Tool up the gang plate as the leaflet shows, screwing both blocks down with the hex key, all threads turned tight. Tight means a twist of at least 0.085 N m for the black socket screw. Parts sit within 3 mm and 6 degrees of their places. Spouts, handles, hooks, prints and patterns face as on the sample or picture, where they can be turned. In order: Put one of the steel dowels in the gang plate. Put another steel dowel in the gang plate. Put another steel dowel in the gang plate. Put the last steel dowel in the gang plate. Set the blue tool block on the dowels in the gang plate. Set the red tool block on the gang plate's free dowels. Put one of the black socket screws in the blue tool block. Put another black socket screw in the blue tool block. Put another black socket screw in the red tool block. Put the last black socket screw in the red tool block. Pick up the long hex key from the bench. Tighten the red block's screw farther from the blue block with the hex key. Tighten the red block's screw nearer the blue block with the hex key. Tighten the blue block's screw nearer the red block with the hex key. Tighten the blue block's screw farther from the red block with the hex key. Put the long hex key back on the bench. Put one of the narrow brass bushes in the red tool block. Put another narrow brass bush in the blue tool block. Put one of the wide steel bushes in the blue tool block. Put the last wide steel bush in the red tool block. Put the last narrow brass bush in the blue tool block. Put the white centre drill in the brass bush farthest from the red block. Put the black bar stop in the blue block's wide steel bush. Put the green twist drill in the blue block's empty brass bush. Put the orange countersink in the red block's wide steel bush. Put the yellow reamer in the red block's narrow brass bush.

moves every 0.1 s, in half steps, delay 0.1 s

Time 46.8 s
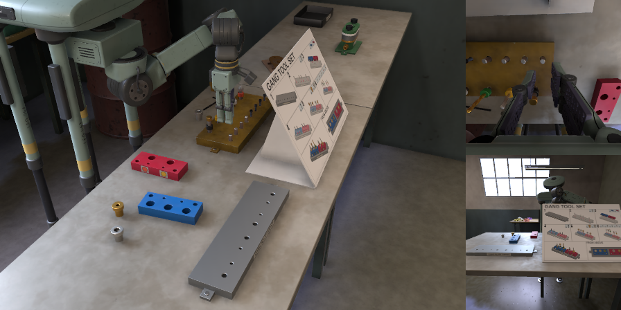C534 R493664543500600500458500409024e487627629

hold
hold
hold
hold
R502520501
R504542501
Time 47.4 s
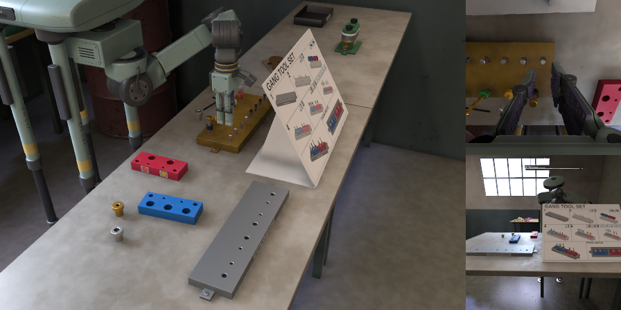C534 R493666543500600500458500409024e487628630

R504556501
R502560501500502500500
R502550501
R500534500
R500518500
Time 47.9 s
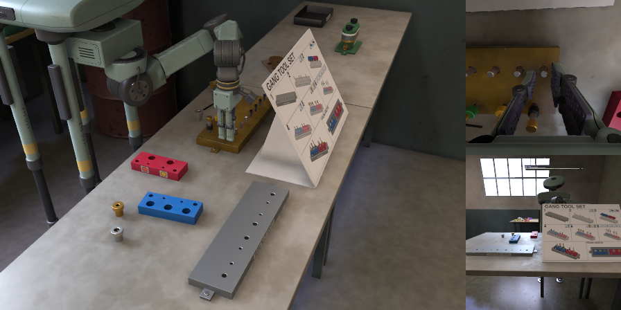C534 R494679543500600500457500409024e488633632

hold
hold
R500498500500500500476
hold
hold
hold
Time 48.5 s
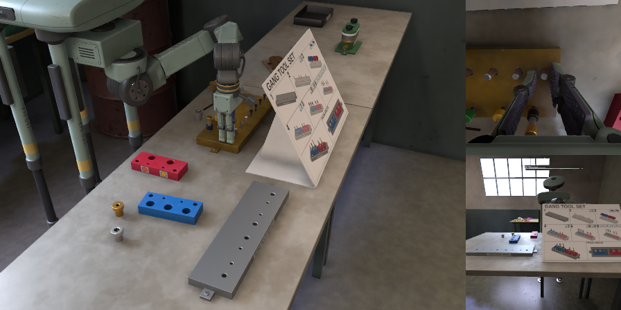C534 R494680543500600500457500409015e488634632

hold
hold
hold
hold
hold
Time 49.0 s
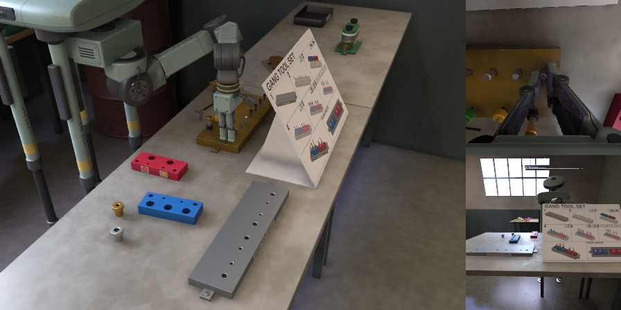C534 R494680543500600500457500409008e488634632

hold
R500488500
R500476500
R500472500
R500472500
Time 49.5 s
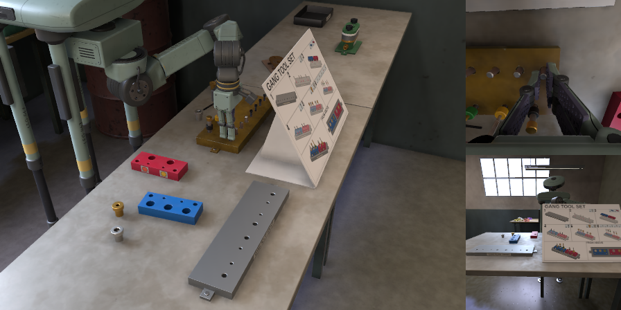C534 R494678543500600500458500409008e487633632

R500470500
R500470500
R500480500
R500492500
hold
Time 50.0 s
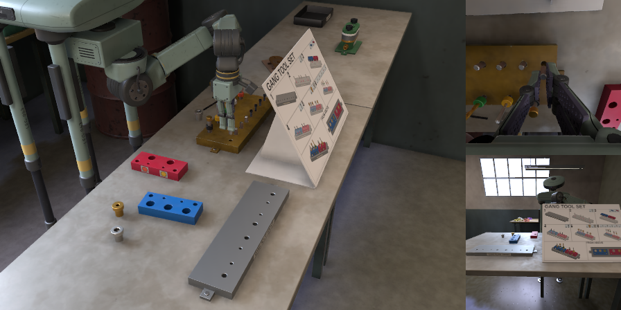C534 R494670543500600500457500409008e487629631

hold
hold
B499496500
B499492500
B499487500
B499483500
